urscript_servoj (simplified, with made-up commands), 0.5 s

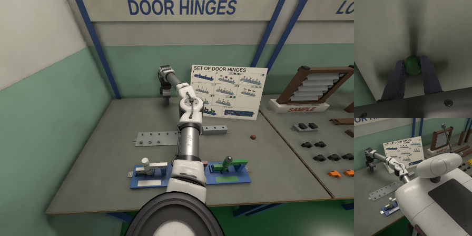R joints 17 94 -93 40 -86 91 -67, 941 33 15, 1 0 -100, -100 0 -1, 23. Torso joints 574. Base. Camera 252 -4 520, 72 -3 -69, -4 -100 0
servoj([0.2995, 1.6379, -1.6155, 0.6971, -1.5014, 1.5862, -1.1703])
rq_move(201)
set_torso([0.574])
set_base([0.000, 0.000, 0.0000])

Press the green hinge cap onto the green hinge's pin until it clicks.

servoj([0.4409, 1.6897, -1.5876, 0.9296, -1.4738, 1.6212, -1.0769])
rq_move(223)
